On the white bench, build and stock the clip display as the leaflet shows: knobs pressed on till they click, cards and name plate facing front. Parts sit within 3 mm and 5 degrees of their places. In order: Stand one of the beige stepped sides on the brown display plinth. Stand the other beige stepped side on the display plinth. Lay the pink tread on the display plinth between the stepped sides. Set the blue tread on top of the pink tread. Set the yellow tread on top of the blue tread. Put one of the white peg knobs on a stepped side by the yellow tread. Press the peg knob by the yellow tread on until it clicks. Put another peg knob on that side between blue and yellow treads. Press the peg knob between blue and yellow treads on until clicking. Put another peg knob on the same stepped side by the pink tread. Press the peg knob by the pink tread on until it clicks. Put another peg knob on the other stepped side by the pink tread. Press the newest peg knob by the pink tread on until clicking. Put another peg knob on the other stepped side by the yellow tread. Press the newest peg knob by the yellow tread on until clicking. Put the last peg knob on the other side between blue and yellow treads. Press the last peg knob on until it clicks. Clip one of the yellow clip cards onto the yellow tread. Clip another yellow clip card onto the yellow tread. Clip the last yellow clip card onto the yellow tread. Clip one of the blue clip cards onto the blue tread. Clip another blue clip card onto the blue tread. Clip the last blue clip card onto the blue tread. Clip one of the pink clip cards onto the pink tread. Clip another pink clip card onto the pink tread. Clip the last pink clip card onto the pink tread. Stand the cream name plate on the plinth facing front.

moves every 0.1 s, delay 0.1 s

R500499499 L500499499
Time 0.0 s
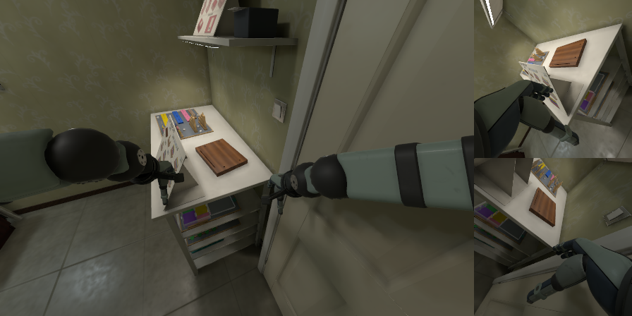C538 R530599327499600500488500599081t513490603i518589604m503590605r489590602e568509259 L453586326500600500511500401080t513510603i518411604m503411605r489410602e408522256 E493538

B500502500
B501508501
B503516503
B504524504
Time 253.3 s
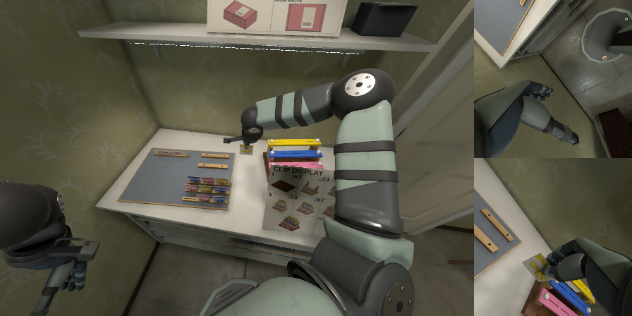C547 R516615380499600508506492600000t513533605i520544605m506544606r492536547e560533316 L421595250490555417527421445080t513510603i518411604m503410605r489410602e416510223 E474547

R546497529500498500500
R546499530500498500500
R545501530500498500500
R544501531500498500500
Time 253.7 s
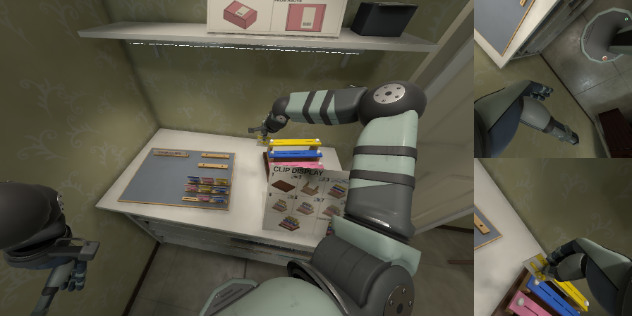C547 R536615393498600507503493600000t513533605i520544605m506544606r492536547e573538315 L421595250490555417527421445080t513510603i518411604m503410605r489410602e416510223 E474547

R545501531500498500500e514518503
R544502530500497500500
R541503528
R536504525500498500500
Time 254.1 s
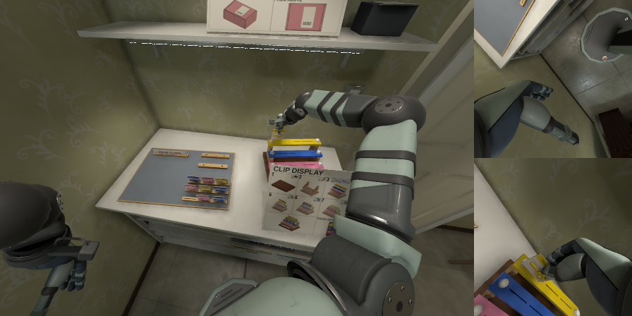C547 R555616408498600507499493600000t513533605i520544605m506544606r492536547e577545317 L421594250490555417527421445080t513510603i518411604m503410605r489410602e416510223 E474547

R520510514
R506515504i500498499
R500510499
hold
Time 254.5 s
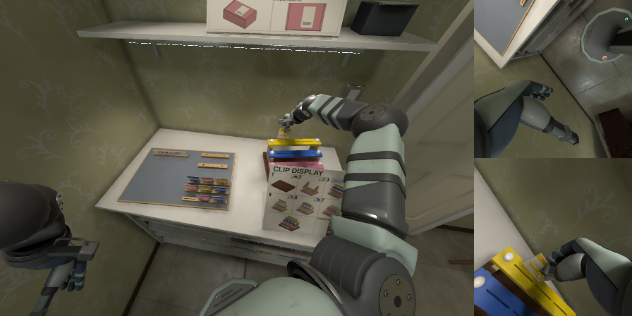C548 R561621412498600507498493600000t513533605i520545605m506544606r492536547e576550319 L421594250490555417527421445080t513510603i518411604m503410605r489410602e416510223 E474547

R499498497501500500500
hold
hold
hold
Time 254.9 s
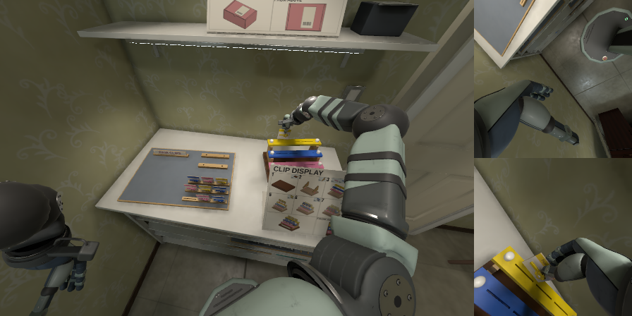C547 R561621412498600507498493600000t513533605i520545605m506544606r492536547e577550319 L421594250490555417527421445080t513510603i518411604m503410605r489410602e416510223 E474547

hold
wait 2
R498498497
hold
hold
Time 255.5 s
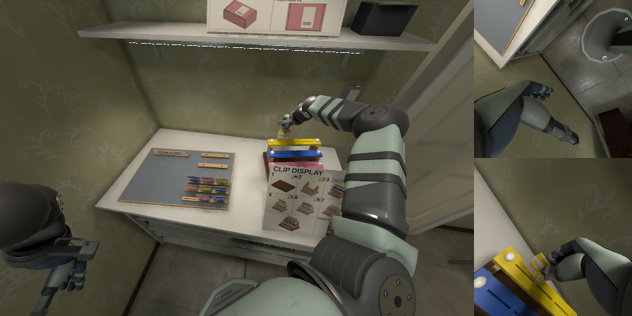C547 R560621411498600507498493600000t513533605i520545605m506544606r492536547e577550319 L421594250490555417527421445080t513510603i518411604m503410605r489410602e416510223 E474547

R499499498
R498501498499498498500
R496504498499497496500
R496505498500496496500
R496505498499496496500
